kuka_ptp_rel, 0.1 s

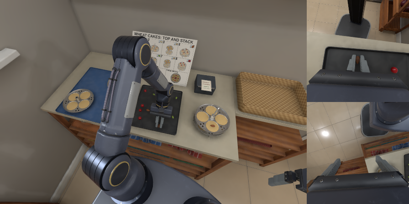R joints 8 -20 -3 126 -22 71 -4, 243 -315 266, 0 0 -100, 0 100 0, 110. L joints -5 52 -10 100 -6 55 20, 373 169 21, -46 -11 -88, -24 97 0, 13. Torso joints 515. Base. Head 27 54. Camera 37 33 739, 52 27 -81, 45 -89 0

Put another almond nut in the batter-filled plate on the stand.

L: PTP_REL {A1 -0.21, A2 -0.31, A3 0.04, A4 -0.09, A5 0.07, A6 0.44, A7 0.12}
L: GRIP(10.4)
